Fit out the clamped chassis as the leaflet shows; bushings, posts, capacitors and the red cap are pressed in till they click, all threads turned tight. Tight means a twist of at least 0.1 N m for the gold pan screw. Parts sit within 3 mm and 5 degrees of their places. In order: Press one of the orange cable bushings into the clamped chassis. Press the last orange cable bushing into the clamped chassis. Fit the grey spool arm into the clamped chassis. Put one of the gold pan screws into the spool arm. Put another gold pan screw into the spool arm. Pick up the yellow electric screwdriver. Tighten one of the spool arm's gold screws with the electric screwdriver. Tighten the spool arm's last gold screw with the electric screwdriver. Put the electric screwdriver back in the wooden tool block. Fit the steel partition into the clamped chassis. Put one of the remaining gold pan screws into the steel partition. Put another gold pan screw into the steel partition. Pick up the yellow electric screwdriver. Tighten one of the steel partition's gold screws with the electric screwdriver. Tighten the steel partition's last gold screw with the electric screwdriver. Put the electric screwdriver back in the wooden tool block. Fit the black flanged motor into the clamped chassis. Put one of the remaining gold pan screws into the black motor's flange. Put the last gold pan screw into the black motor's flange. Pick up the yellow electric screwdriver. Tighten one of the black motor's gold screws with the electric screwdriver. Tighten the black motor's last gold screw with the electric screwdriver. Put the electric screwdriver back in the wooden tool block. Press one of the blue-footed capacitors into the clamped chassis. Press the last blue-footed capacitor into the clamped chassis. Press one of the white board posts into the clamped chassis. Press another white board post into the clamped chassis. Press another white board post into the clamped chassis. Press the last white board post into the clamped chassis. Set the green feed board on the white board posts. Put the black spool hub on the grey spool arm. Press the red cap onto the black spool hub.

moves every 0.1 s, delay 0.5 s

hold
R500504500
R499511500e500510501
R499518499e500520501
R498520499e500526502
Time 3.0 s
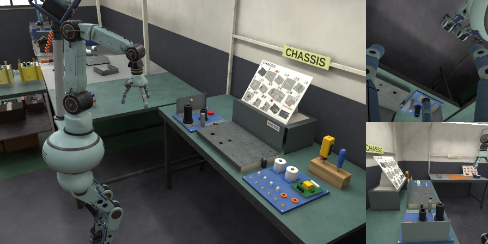C527 R446651604501600499446501584142t500418647i571541647m429541647e367569635

R499512500e499521502
R502507501e499512501
R503501501
hold
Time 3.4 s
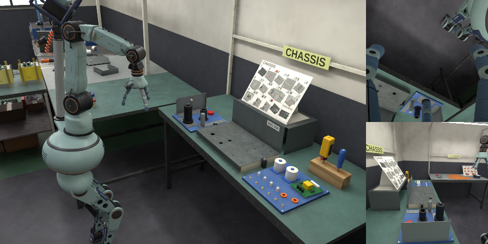C527 R446657604500600499446501584142t500418647i571541647m429541647e367573635

hold
hold
hold
B501499500
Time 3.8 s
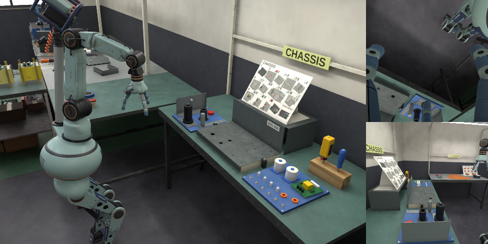C527 R446659604501600499446501584142t500418647i571541647m429541647e366579636

B503496500
B506493499
B509490498
B511488498
B513485498
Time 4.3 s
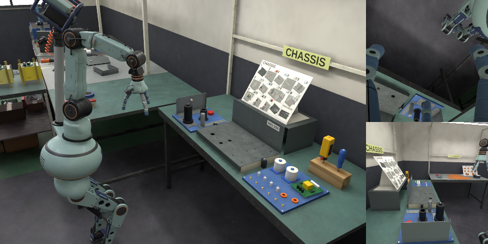C527 R446659604501600499446501584142t500418647i571541647m429541647e367579635

B516481498
B519478497
B521476497
B523474497
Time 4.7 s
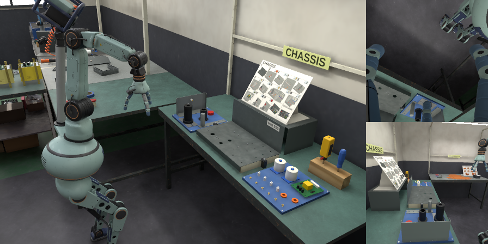C527 R451659602501600499447501585142t500418647i571541647m429541647e372579634

B524472496
B526470496
B528468496
B530466495
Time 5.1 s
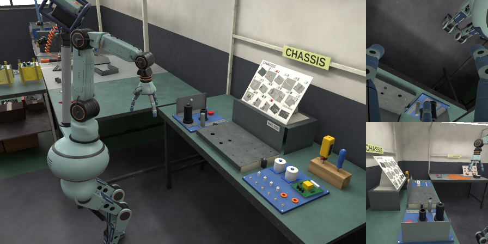C527 R462659598501600499447501585142t500418647i571541647m429541647e383579630

B531465495
B532464495
B532463495
B533462495
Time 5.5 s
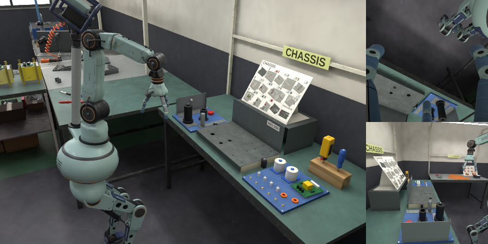C527 R476659592501600499448501586142t500418647i571541647m429541647e400579625

B534460495
B535460495
B535460495
B534461495
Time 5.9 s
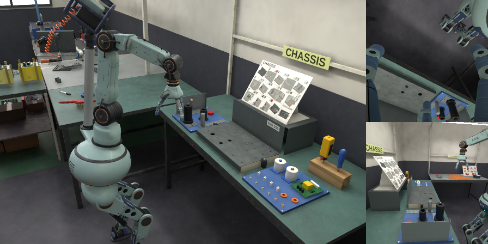C527 R498659584501600499450501586142t500418647i571541647m429541647e420579619

B534461494
B534461494
B533462495
B532464496
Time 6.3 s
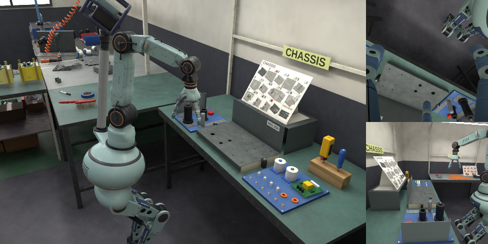C527 R519659575501600499451501587142t500418647i571541647m429541647e442579611

B531464495
B529466495
B529467496
B528469496
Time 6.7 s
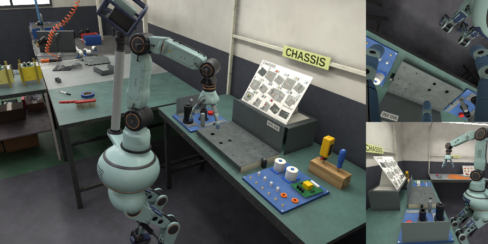C527 R540660566500600499453501588142t500418647i571541647m429541647e463579603

B525471496
B523473496
B521475497
B519478497
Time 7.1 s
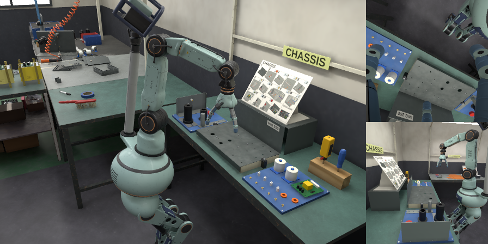C527 R558659557501600499454501589142t500418647i571541647m429541647e481579596

B517481497
B514484498
B512486499
B510489499
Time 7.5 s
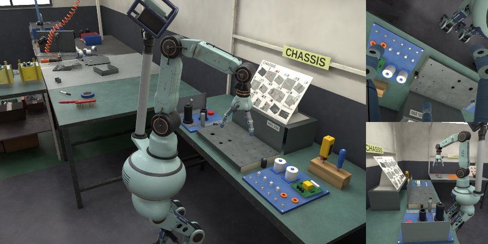C527 R571659551500600499455501589142t500418647i571541647m429541647e496579590

B507492499
B504495499
hold
hold
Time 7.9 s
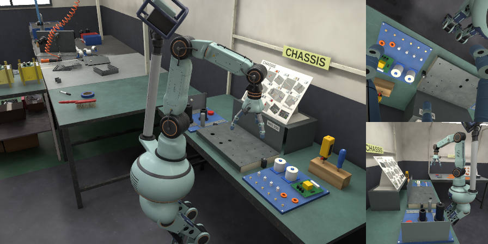C527 R580659547500600499455501589142t500418647i571541647m429541647e505579586

hold
hold
hold
hold
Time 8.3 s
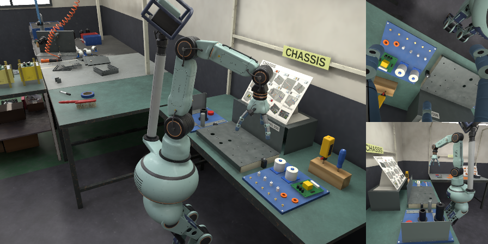C527 R584659545500600499456501590142t500418647i571541647m429541647e508579585

hold
hold
hold
hold
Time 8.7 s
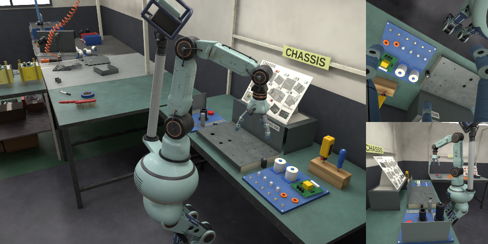C527 R584659545500600499456501590142t500418647i571541647m429541647e508579585

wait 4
R502503499t500505500i495497500m505497500
R505507497t500512500i490494500m510494500
R511514495500501500500i490494500m510494500
R516521493500503500500t500509499i491495499m509495499
R520526491500504500500t500506500i491495500m509495500
R523530489500504500500t500506500i490495500m510495500
R525533488500504500500t500506500i490494500m510494500
R526533488500503499500t500507500i490494500m510494500
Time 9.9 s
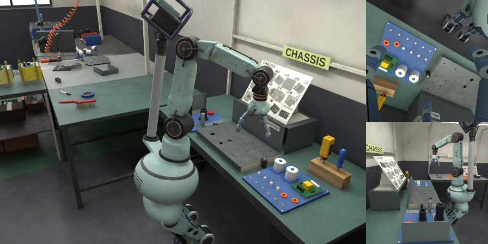C527 R585662544500600499456501590131t500427647i563536647m437536647e511579583

R526534488500503499500t500508500i490494500m510494500
R526533488500503499500t500508500i490494499m510494499
R525532488500504500500t500508500i490494495m510494495
R525532488499504500500t500508500i490494491m510494491
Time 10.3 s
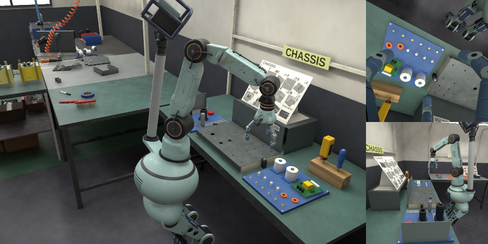C527 R595674540500600500461500592108t500435647i552530647m448530647e524582577

R526533488499504499500t500509500i488493487m512493487
R525533488500504499500t500511495i490495490m510495490
R524535489500504499500t500512492i496498495m504498495
R521534490500503499500t500512489i498499499m502499499
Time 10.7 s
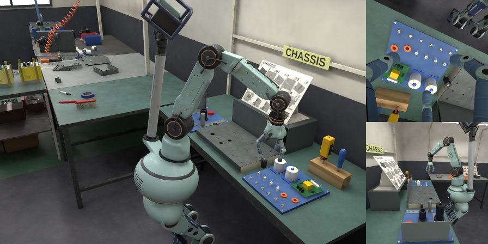C527 R607690534500600500466500594079t500446647i538522645m462522645e539588570

R515531493500502500500t500512491i499499500m501499500
R510528496t500513496i490494495m510494495
R505520498500501499500t500496503i499499499m501499499
R501511500t500497500i501501500m499501500
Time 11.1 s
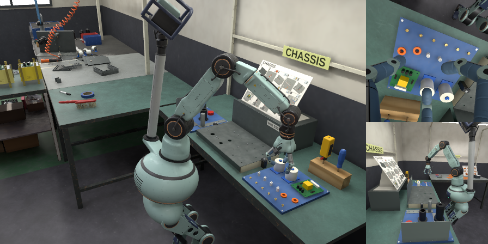C527 R617703529499600500471500596054t500457644i526515633m473515633e553597563

R499505500t500498497
Rt500504496i501501501m499501501
R500500500t500510495i487492493m513492493
Rt500501499i501500500m499500500
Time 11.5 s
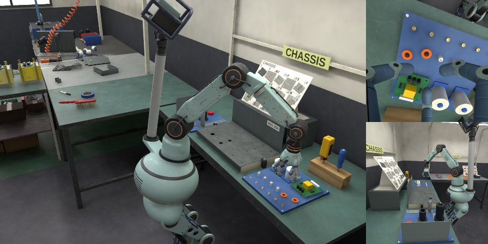C527 R623717527499600500474499597035t500472636i521512631m479512631e560604559

R500500500t500499500
R500504500
R500510500500502500500
R500518501500504500500i501501501m499501501
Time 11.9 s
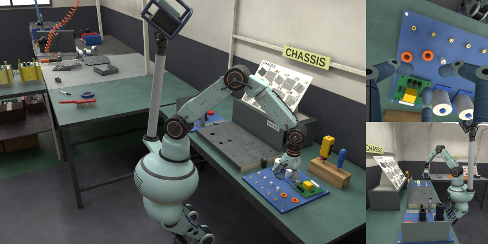C527 R623718527500600500474500597041t500470633i524514632m476514632e561605559

R500525501499505500500
R499530501499506500500
R499529501500505500500
R500521501500503500500
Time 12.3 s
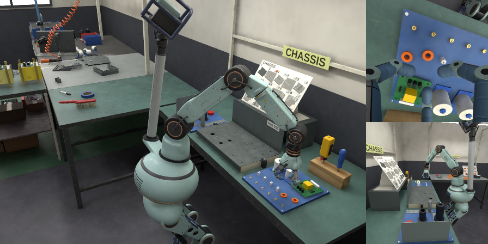C527 R623719527500600500475500597041t500471633i524514632m476514632e562605559

R500513500
R500506500
hold
hold
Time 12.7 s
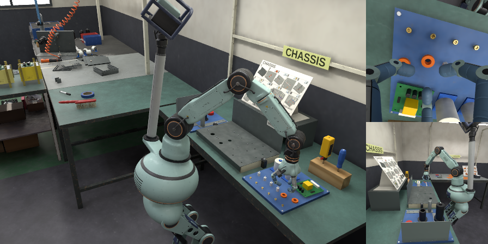C527 R623730527500600500482500598042t500471633i525515633m475515633e566611557

hold
R499504500
R499508500
R500510500
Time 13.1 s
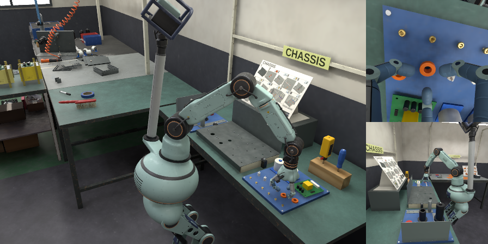C527 R623735527500600500484500599042t500471633i525515633m475515633e568613557

R500509500
R500508501
R500506501
R500505500
R500505500
